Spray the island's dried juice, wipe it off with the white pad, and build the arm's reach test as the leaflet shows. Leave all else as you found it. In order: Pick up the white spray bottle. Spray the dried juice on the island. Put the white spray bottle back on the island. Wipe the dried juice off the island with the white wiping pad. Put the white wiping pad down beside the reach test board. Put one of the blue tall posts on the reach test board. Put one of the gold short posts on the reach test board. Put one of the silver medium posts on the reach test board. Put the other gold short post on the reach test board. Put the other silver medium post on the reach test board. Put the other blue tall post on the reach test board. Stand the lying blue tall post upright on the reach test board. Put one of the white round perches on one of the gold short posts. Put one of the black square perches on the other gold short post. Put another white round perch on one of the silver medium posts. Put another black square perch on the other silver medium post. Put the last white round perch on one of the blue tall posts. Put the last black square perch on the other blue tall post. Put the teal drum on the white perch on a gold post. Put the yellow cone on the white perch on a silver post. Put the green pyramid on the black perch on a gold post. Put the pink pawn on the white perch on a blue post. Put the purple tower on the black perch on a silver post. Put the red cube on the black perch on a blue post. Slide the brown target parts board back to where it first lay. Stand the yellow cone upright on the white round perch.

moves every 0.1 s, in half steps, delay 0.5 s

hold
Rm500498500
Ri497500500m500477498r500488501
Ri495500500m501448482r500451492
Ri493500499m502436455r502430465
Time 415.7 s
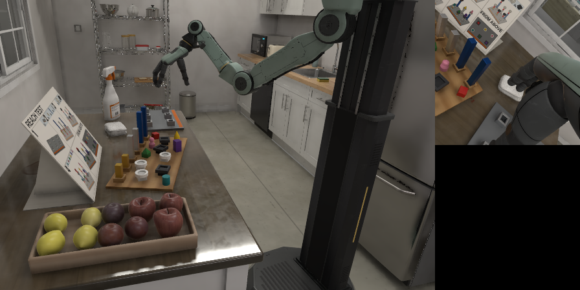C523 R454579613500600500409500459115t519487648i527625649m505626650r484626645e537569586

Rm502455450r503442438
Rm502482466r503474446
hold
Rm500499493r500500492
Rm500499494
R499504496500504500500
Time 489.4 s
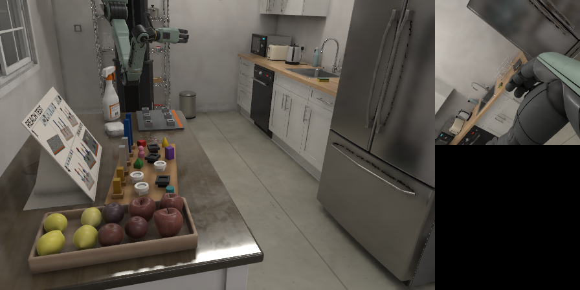C523 R449531724517503598598509482092t519501649i527612650m505612650r484612646e380595722

R531528409492528525500
R524532413492528525500
R518534418491526527500
R511534420491526527500
R505536424492528525500
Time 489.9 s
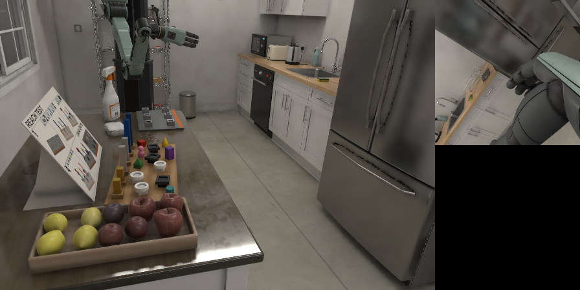C523 R464533698534513593590525464104t519494649i527617650m505618650r484618646e386584708

R500538429492528525500
R495538431491526527500
R487538435491526527500
R485538436491526527500
R482538440491526527500
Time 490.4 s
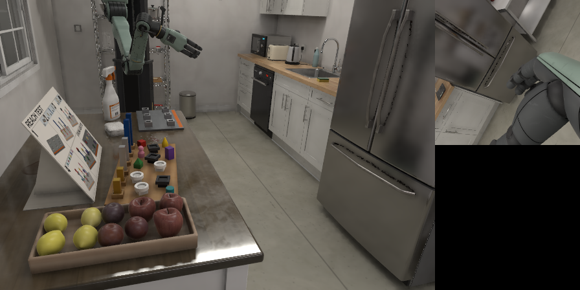C523 R471542674550529581570542442104t519494649i527617650m505618650r484618646e389575700

R478540445491526527500
R473542447491526527500
R468540448491526527500
R465540451491526527500
R463542452491526527500
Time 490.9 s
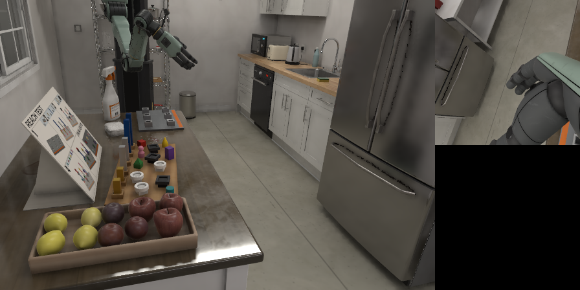C523 R469553654559548565542551425104t519494649i527617650m505618650r484618646e390571696

R460544456491526527500
R455544456491526527500
R452544459491526527500
R450544461491526527500
R446544464493526527500
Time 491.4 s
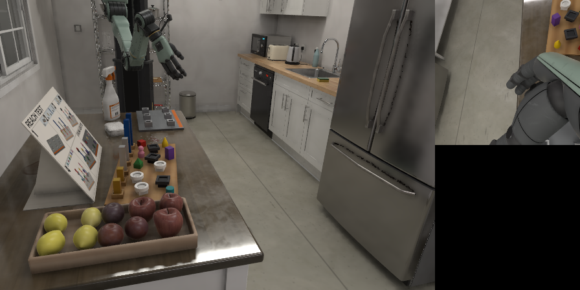C523 R462564638559566547509552415104t519494649i527617650m505618650r484618646e391569696

R444546465493524527500
R441548467491524527500
R438548470491526527500
R436548471493526527500
R431548472493526527500
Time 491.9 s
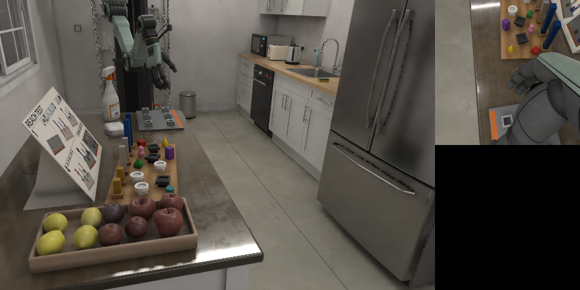C523 R449576625550582528476544413104t519494649i527617650m505618650r484618646e391570697

R426552474491526527500
R424554476491524527500
R421554477493524527500
R416556480493526527500
R413560483491526527500
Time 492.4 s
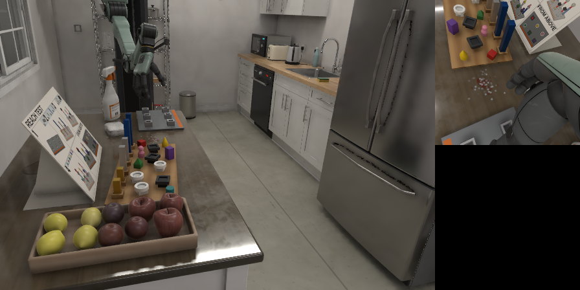C523 R431589615533594512446529421104t519494649i527617650m505618650r484618646e390573699

R414560485494524525500
R420560487495520523500
R429562492494516519500
R454558498496512511500
R479546500498506506500
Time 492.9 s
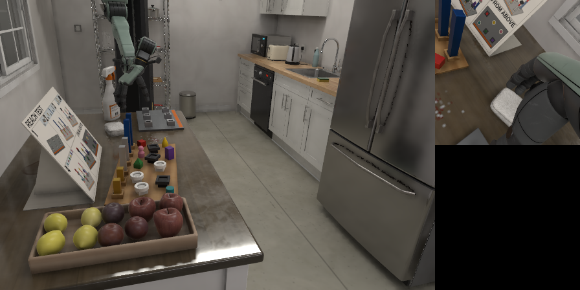C523 R409603607511599500424509435104t519494649i527617650m505618650r484618646e387577701

R493526502
hold
hold
R498500499
hold
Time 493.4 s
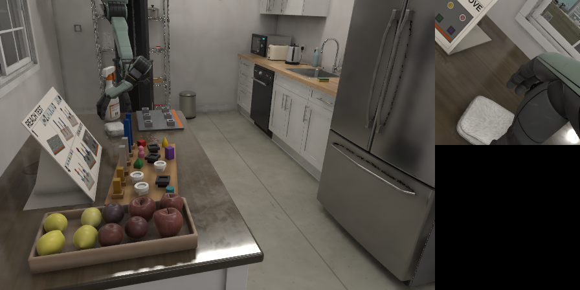C523 R389619604493600495414491450104t519494649i527617650m505618650r484618646e383580703

hold
R502510501500494500500t500503500i500496500m500497500r500497500
R502522501500490500500t500507500i500493500m500493500r500493500
R502528501500490500500t500510500i500490500m500490500r500491500
R501532498500490500500t500510500i500490500m500489500r500490500
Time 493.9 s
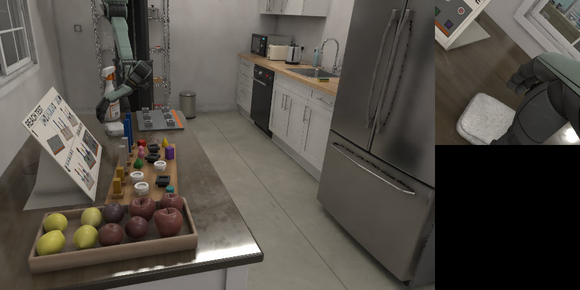C523 R388622604491600495414490450104t519494649i527617650m505618650r484618646e382581703

R500534500t500510500i500489500m500490500r500490500
R500530500t500511500i500490500m500490500r500489500
R500516500t500510500i500489500m500489500r500489500
Rt500510500i500489500m500488500r500489500
Rt500510500i500495500m500495500r500495500
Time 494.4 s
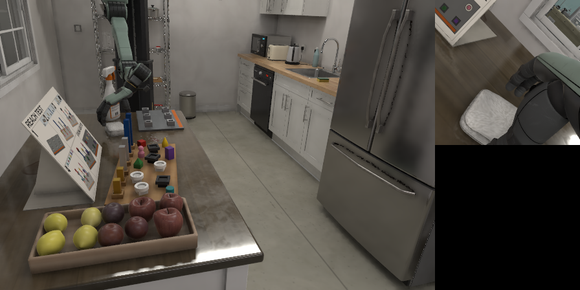C523 R389626604492600495417490445090t520501649i527610650m505611650r484611646e381583705

R502506501t500497500i500495500m500494500r500495500
Rt500503500i500497500m500498500r500495500
Rt501516499i500490499m500494499
Rt502529496i500485498m500492498
Rt502532494i500482497m500489497r500496500
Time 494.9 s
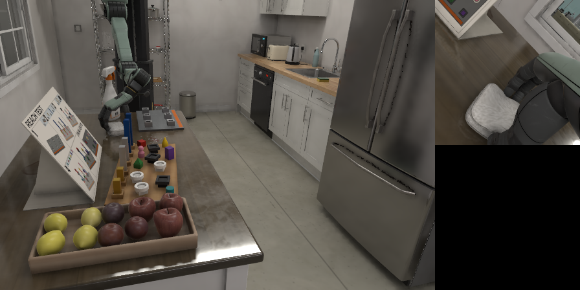C523 R388632604492599494418490443064t520513649i527596650m505596650r484595646e381584706

Rt502528494i500482497m500488498r500493500
Rt501520496i500486498r500491499
Rt500511499i500491499m500492500r500491499
Rt500506499i500494499r500492499
Rt499504500r500493500
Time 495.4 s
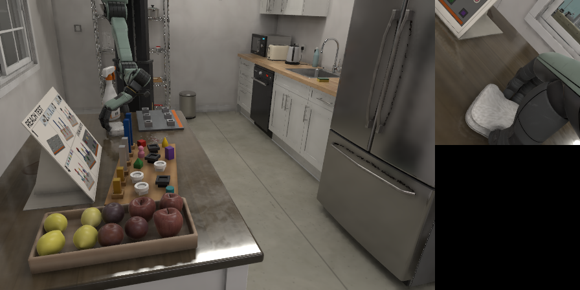C523 R389632604492599494418490443052t520520649i527590650m505592650r484591646e381584706

Rt499504500i500495500r501498499
Rt499504500i501496500m500496500r501498499
R501508503t499504499i501496500
Rr500499500
Rt500505499i500496499
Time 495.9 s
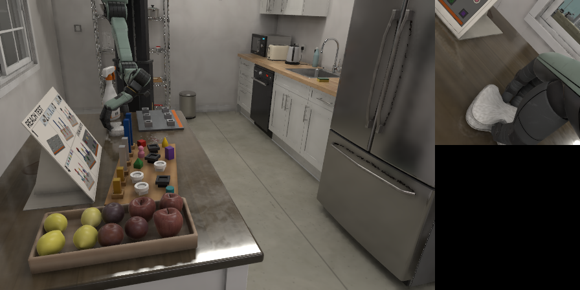C523 R389631604492599494418490443038t521527648i527584650m505585650r483584646e381584706

R501504503m501496499
R503484503t500505499
R506462502500498500500
R520444498500486500500
R533436496500474500500t499508500
R542442494500468500500t499508500i500497500
R547456492500464500500m500498500
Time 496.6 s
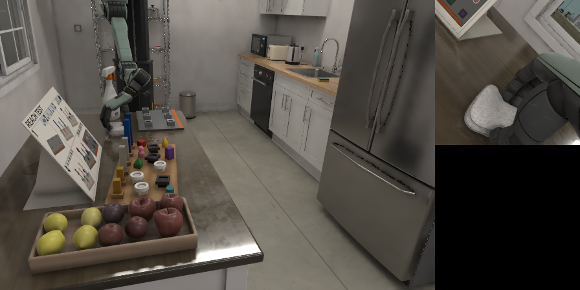C523 R388631604492599494418490443047t520520649i527586650m505585650r484584646e381584706

R547468492500464500500
R547474492500464500500
R547480490500464500500
R547488490501464498500
R547494490501464498500
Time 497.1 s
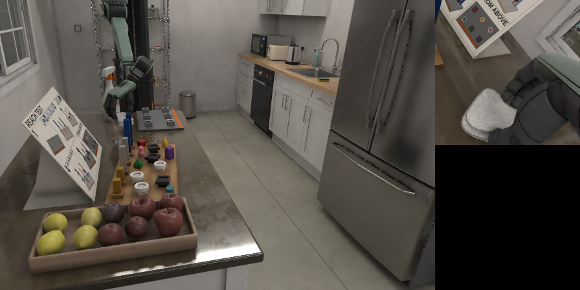C523 R397616603493599493432490428048t520517649i527585650m506584650r484584646e382584707

R545500489498464499500
R548506488499464497500
R548512488501464498500
R548520488501464498500
R548530488499464497500
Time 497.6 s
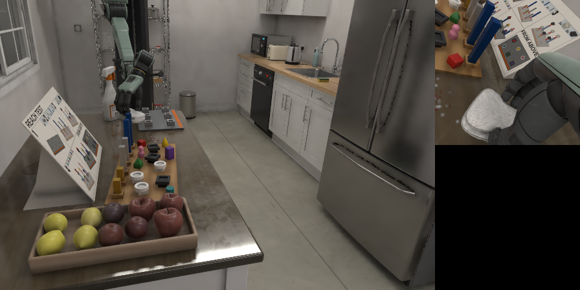C523 R410611600495600491461490408049t520517649i527586651m505585651r484584646e383584707

R546542487499464497500
R542552488499466497500
R528556490499478497500
R514550496501490498500
R504528499
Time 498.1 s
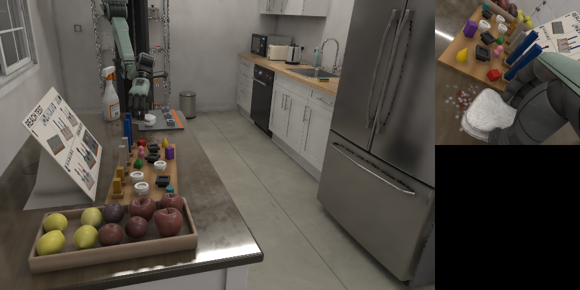C523 R424614596499600490495490401048t520517649i527585651m505584651r484584646e384583706

R498508499
R497502501498500499500
hold
R501502503
R510510516
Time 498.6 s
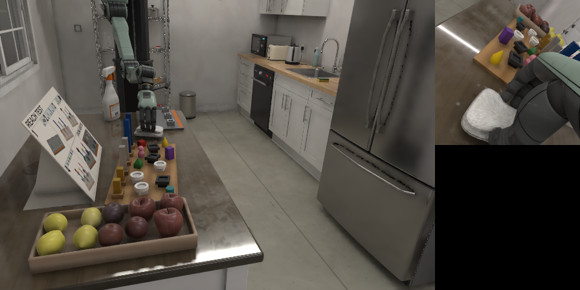C523 R432627594501600491517491402048t520517649i527585651m505584651r484584646e384582705

R521522528
R533532515
R542536494
R536532474
R529524457
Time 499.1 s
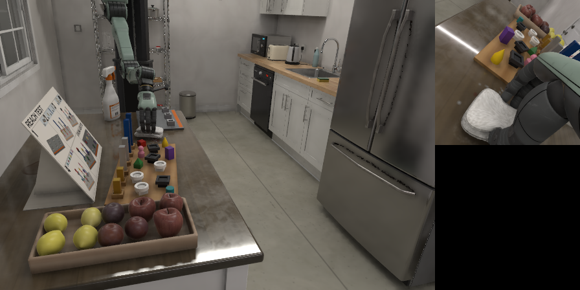C523 R432628594502599490517490402048t520517649i527585651m505584651r484584646e384582705

R511518447
R489516444
R467516464
R453516497
R457518530
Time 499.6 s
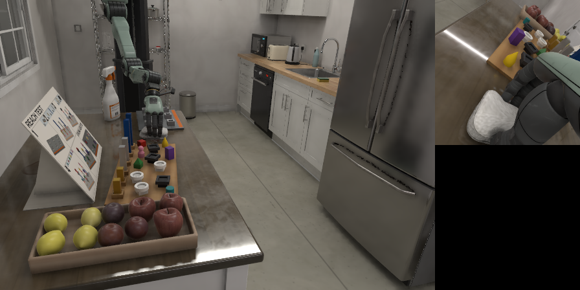C523 R440633593501599490517490402052t515513649i527584650m505584651r484584646e388579704

R470518555
R491516560
R518516550r500498499
R538514520r500498499
R547514485r500498499
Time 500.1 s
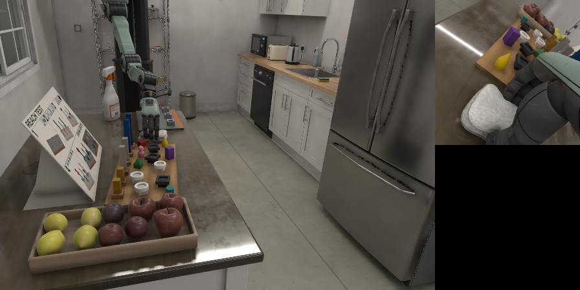C523 R435633587502599490517490402051t522515649i527586651m505585651r484584646e388572697

R534512458r500499500
R518512445
R496512446
R472512464
R454512487
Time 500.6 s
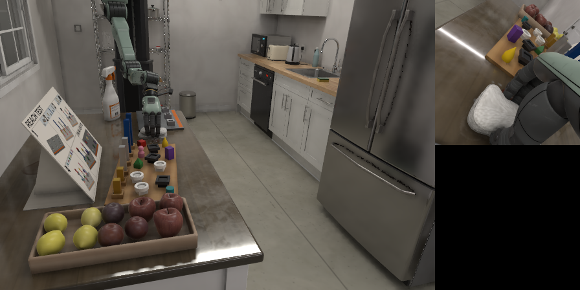C523 R438633595502599489517489402050t518517649i527586651m505586651r483585646e385583707

R455512517
R464514541t498511499
R482514555
R504514560
R527514540r501499499
